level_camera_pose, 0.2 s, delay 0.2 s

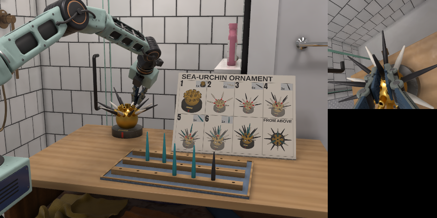R -106 275 1405, -20 74 64, 86 45 -25, 11. Base. Camera 425, 0 22 98, 100 0 0
R474569601480574564586545475011 B500500500

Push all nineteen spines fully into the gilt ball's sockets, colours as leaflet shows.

R473570601480575563586545475000
